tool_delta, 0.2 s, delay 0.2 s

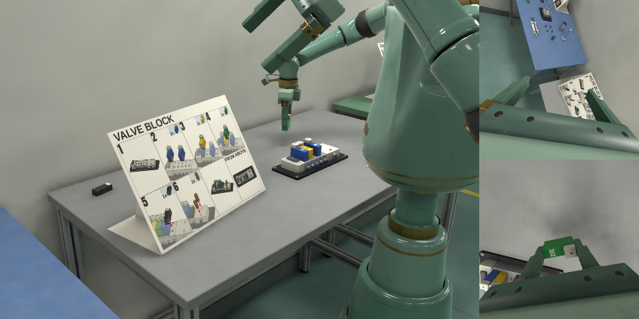R 168 532 1647, 0 100 1, 26 -1 96, 57. L 32 114 726, -71 69 9, -22 -35 91, 110. Base. Camera 624, 0 38 92, 100 0 0

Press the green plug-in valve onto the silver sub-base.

R501500499500500500490 L500500500 B500500500
